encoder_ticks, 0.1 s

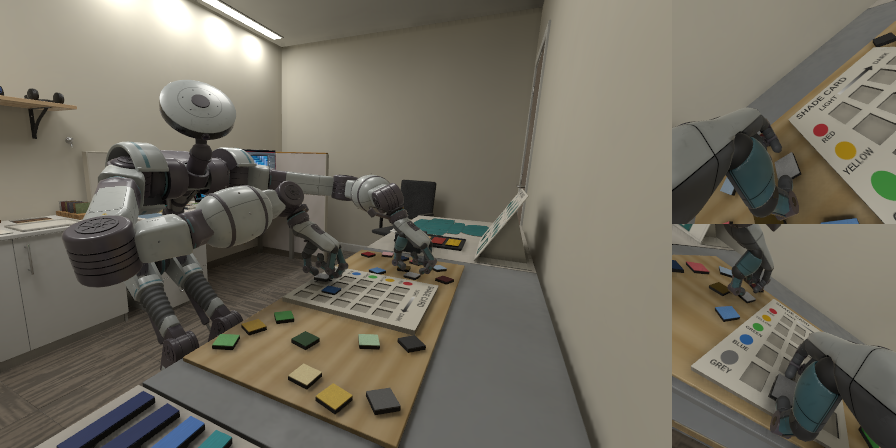R joints 109 34 -76 118 -135 90 -109, 708 12 32, 0 0 -100, 99 13 0, 19, tips 24 31 134, 26 85 135, 8 56 79. L joints 118 49 -83 93 59 -63 46, 893 240 28, 0 0 -100, -100 7 0, 26, tips 24 -26 133, 25 -91 136, 9 -54 93. Torso joints 283. Base. Camera 1230 -721 368, -54 82 -19, 83 55 3
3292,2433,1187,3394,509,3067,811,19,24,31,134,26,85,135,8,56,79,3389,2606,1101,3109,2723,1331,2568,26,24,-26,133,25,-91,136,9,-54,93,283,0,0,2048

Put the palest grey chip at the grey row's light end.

3288,2433,1185,3392,506,3067,817,4,25,37,132,27,79,133,8,56,79,3382,2605,1100,3107,2716,1337,2571,26,24,-26,133,24,-91,135,9,-54,92,283,0,0,2048
